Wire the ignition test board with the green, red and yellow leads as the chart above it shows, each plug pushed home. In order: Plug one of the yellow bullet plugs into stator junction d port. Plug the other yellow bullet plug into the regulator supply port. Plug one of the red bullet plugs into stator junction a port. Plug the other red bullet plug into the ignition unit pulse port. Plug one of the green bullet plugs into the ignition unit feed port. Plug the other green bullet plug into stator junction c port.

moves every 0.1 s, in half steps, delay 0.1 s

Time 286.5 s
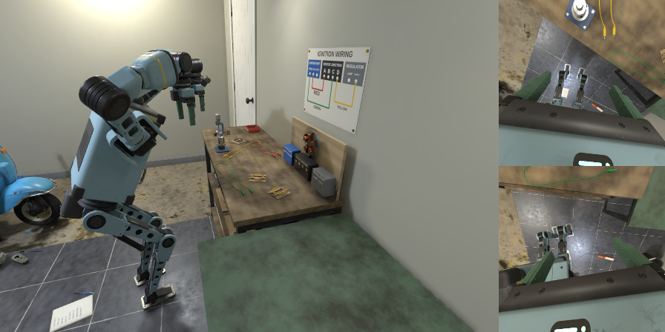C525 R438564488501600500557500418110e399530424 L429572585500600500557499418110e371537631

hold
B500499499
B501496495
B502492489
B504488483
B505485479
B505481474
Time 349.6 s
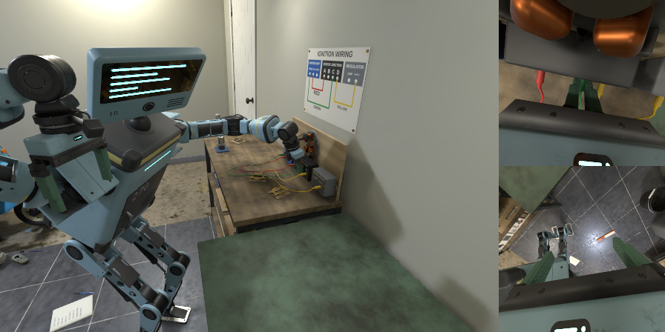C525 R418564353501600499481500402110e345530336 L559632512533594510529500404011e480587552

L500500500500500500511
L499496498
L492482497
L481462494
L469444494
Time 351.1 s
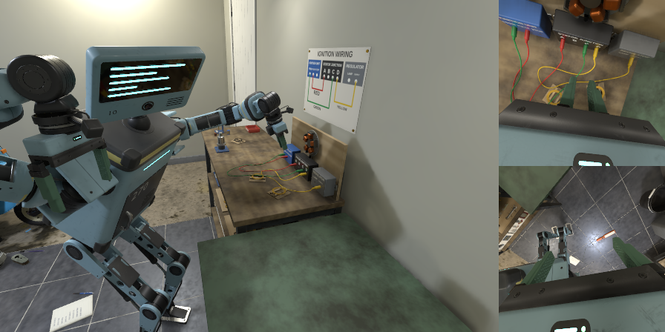C525 R418564353501600499481500402110e345530336 L538600506533594510529500404022e476575557

hold
hold
hold
hold
hold
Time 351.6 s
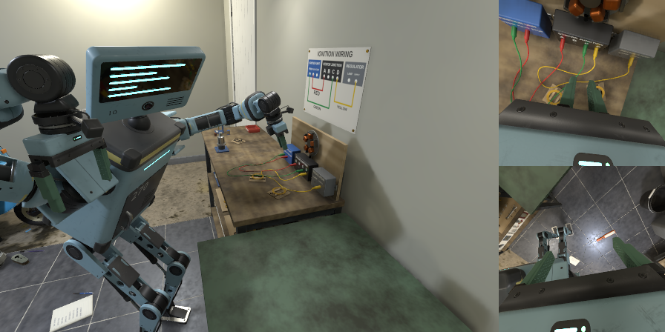C525 R418564353501600499481500402110e345530336 L538600506533594510529500404022e476575557

hold
hold
hold
hold
hold
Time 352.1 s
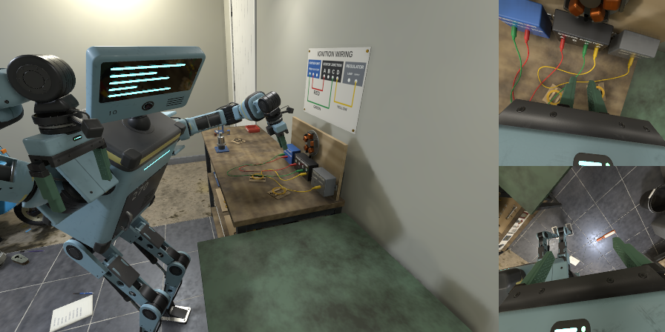C525 R418564353501600499481500402110e345530336 L538600506533594510529500404022e476575557

done
